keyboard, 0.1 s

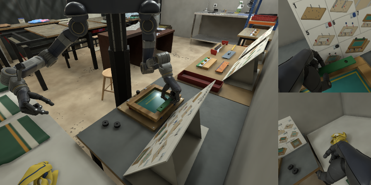R -412 421 486, 82 57 7, 8 0 -100, 25, tips 15 19 124, 15 74 125, 7 44 74, -10 40 66, -22 39 60. L 149 484 593, -25 93 -28, -78 -2 63, 10, tips 18 -29 107, 18 -63 109, 6 -45 63, -10 -43 56, -22 -41 51. Base. Camera 561, -1 58 82, 100 1 0

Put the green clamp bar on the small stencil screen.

R> x1 L> f2 x10
